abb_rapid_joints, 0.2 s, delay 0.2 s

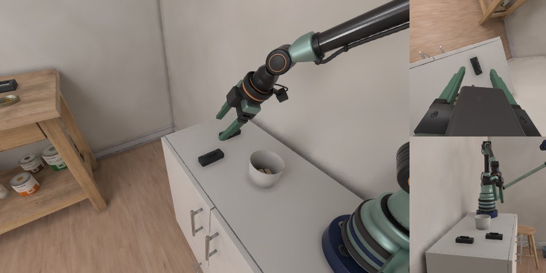R joints -21 -6 129 27 -47, 394 150 211, 48 18 -86, 83 -42 37, 60. Camera 53 415 518, 66 -41 -63, -52 -85 0
MoveAbsJ [-20.8,-6.3,129.0,26.7,-46.7], vmax, fine, tool0;
g_MoveTo 60.0;

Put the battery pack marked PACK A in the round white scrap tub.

MoveAbsJ [-15.9,13.4,123.0,20.7,-70.0], vmax, fine, tool0;
